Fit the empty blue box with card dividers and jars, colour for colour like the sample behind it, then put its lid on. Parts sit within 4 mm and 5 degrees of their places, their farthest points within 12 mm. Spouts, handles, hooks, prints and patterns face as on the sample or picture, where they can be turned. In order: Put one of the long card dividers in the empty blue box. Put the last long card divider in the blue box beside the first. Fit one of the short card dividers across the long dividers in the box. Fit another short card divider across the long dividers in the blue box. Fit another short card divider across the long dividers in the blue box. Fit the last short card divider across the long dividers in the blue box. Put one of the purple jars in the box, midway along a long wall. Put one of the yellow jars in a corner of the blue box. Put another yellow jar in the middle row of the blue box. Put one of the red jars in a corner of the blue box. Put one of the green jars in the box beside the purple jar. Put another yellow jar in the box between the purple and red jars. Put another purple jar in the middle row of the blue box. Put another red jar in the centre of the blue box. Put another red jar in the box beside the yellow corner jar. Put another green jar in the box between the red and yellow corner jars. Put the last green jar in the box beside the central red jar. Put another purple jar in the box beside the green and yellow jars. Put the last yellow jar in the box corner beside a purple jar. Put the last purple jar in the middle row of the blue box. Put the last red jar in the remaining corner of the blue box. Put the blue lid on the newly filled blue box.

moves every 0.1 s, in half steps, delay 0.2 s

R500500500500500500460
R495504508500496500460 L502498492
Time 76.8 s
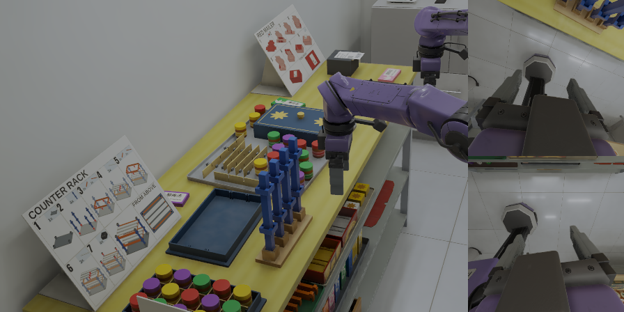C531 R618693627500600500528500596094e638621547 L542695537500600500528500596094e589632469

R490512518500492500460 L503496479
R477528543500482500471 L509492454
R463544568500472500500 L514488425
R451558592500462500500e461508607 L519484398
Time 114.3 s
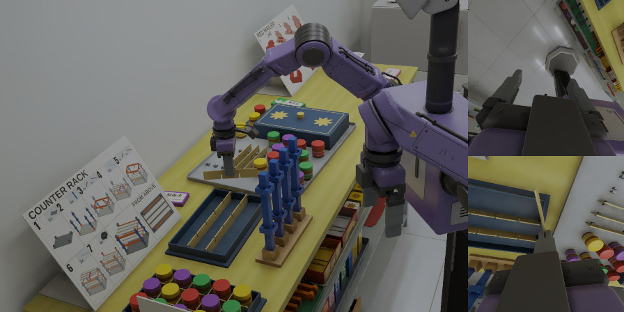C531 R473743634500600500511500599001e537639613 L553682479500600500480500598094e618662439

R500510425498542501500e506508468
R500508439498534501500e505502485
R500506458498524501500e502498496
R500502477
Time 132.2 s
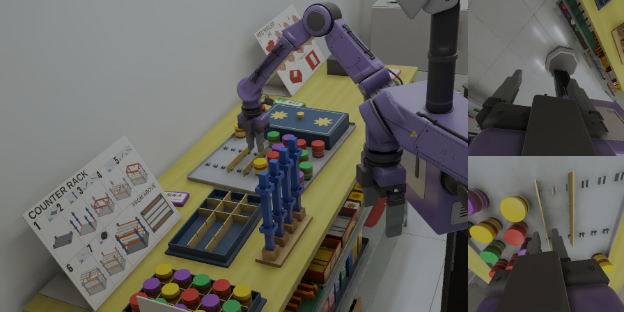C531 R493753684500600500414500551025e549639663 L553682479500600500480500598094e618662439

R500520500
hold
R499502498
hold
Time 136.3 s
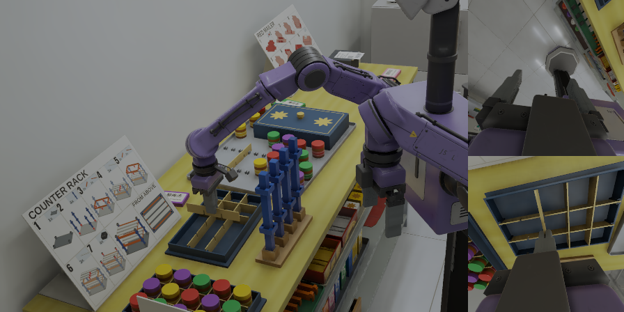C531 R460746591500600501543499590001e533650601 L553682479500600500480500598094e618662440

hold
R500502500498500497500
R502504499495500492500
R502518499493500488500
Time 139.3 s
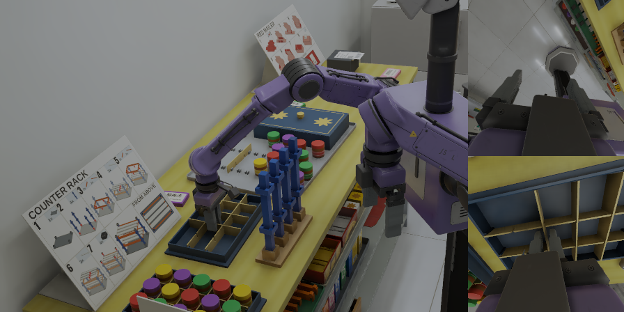C531 R460759591500600500543500590017e528657600 L552682479500600500480500598094e618662439

R513428558500476500500
R520446589500464500500
R526468613500456500500
R526478621500452500500e515456569
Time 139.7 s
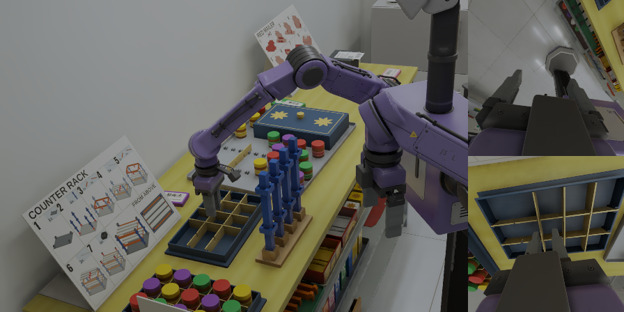C531 R461748597499600500536500593025e532650603 L553682479500600500480500598094e618662439

R526484625499450498500e514464571
R525484623502450499500e513468574
R528484624502450499500e515472580
R528484624502452499500e516474582
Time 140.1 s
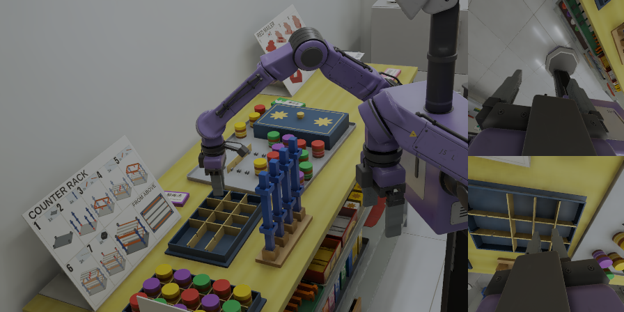C531 R465744616500600499509501600025e534642614 L553682479500600500480500598094e618662439

R528488624500452500500
R527492622500452500500
R527498622500450500500
R527502622502450499500
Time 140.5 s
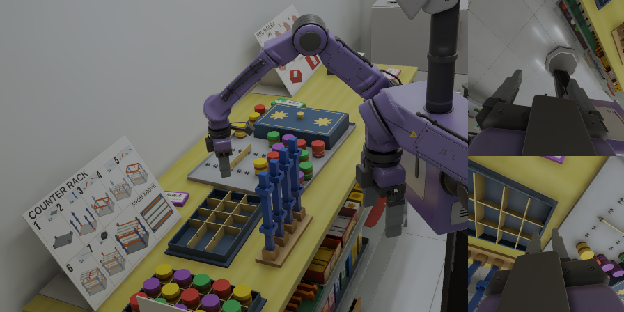C531 R470741637500600499481501598025e537637628 L553682479500600500480500598094e618662439

R527508622502450499500
R527512622502450499500
R528514624502452499500
R528514624500452500500
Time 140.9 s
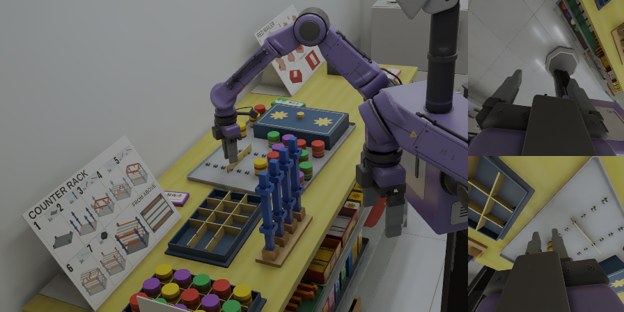C531 R474742657500600499454501589025e540636643 L553682479500600500480500598094e618662439

R528516624500452500500
R527516622500450500500
R525516619502452499500
R522514611503456501500
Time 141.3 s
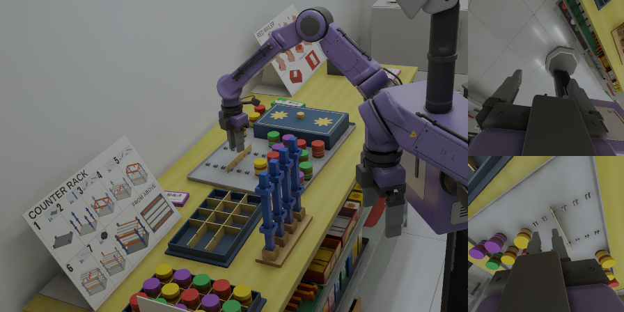C531 R479744677500600499432501573025e544640657 L553682479500600500480500598094e618662439

R519510590503464501500
R514508564501474502500
R509504537
R505502516500494500500
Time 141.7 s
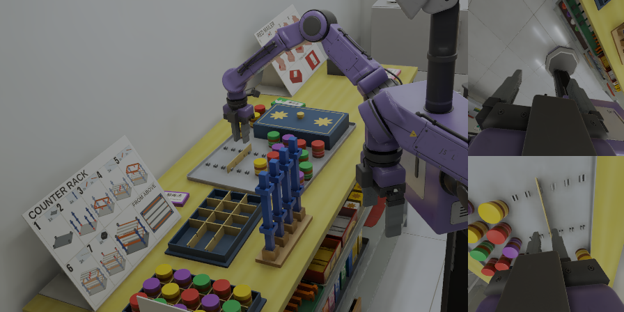C531 R483746694500600500416500554025e548645669 L553682479500600500480500598094e618662439

hold
hold
hold
hold
R494506490
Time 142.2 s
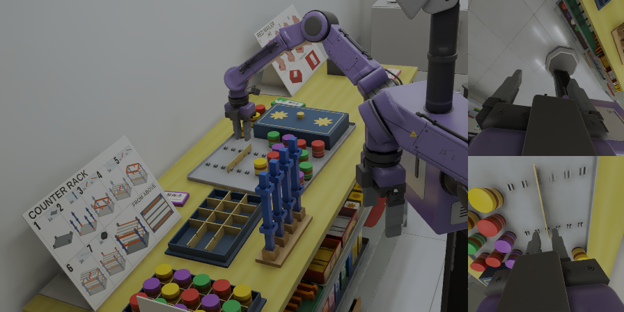C531 R484747697500600500414500551025e549647672 L553682479500600500480500598094e618662439

R487518480
R476538461
R472554451
R476562458
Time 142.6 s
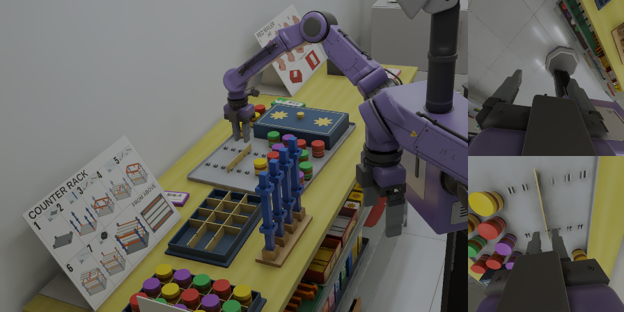C531 R482748696500600500414500551025e548647671 L553682479500600500480500598094e618662439

R485560476501500502500
R495544492
R500528500
hold
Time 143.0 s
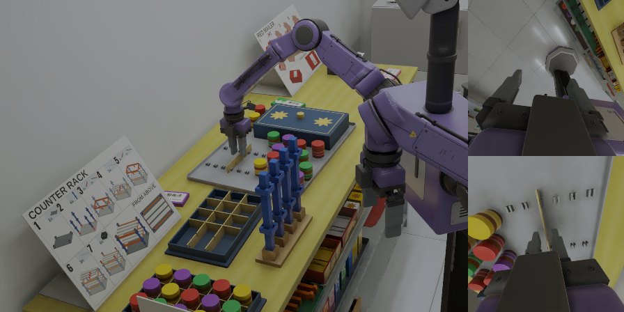C531 R479758690500600500414500551025e542651669 L552682479500600500480500598094e618662439

hold
hold
R500500500500500500475
hold
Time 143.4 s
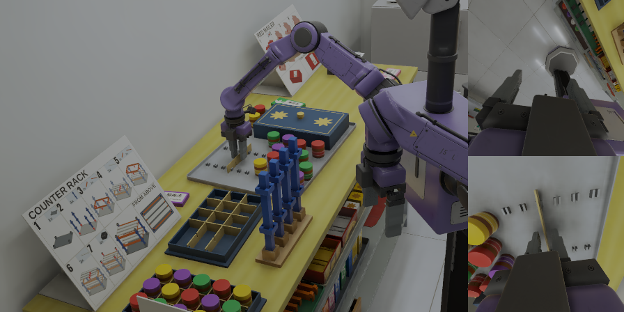C531 R479760690500600500414500551025e541653669 L553682479500600500480500598094e618662439

hold
hold
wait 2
R499486498
R501470497500502500500
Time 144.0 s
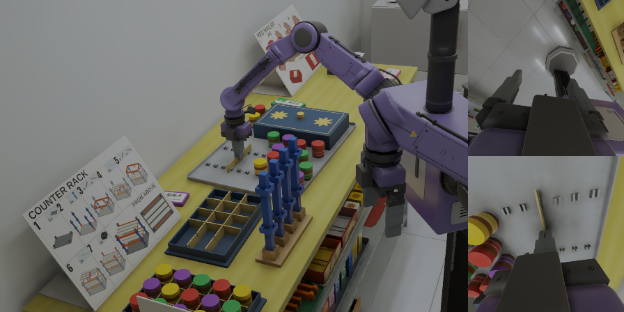C531 R479761690500600500414500551001e541653669 L553682479500600500480500598094e618662439

R498440489500504500500
R496420474500510500500
R487424442500522500500
R482444407502534499500
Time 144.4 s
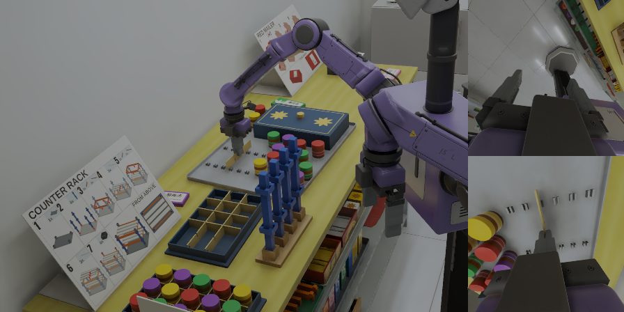C531 R479755689500600500415500552001e542650669 L552682479500600500480500598094e618662439

R474464384499544498500
R473478373499548498500
R473482371499550498500
R473484371500550500500
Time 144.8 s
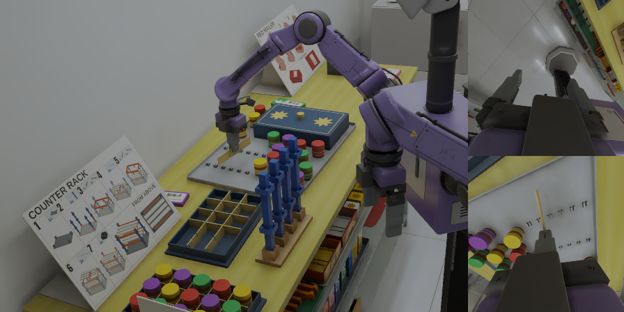C531 R475745674500600501426499567001e542642660 L553682479500600500480500598094e618662439

R473482371500548500500
R473484371500548500500
R472486369500548500500
R472490369498550501500
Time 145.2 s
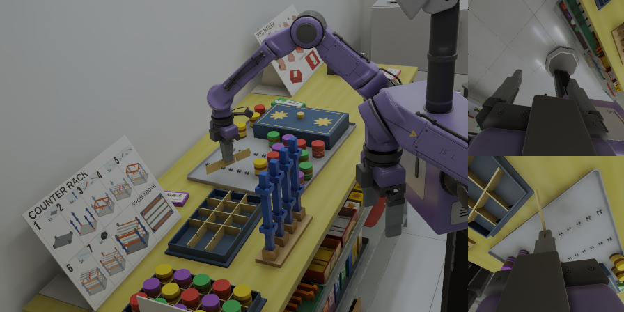C531 R471743653500600501448499585001e538639645 L553682479500600500480500598094e618662439

R473494371498550501500
R473500371498550501500
R473506371498550501500
R473510371498550501500
